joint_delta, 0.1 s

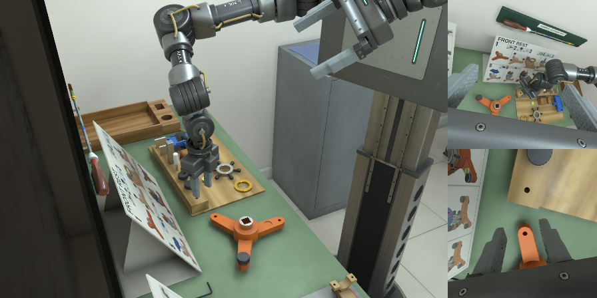R joints 80 38 -109 100 -66 -12 50, 480 -282 107, 0 1 -100, -98 -18 0, 44. L joints 113 32 -70 129 -67 -8 -12, 482 26 590, 51 -65 -56, -57 -74 34, 110. Torso joints 920. Base. Camera 1062 406 843, -58 -59 -56, -71 71 -2

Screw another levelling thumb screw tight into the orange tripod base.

R504567485517520501357500 L500500500500500500501500 B500500500
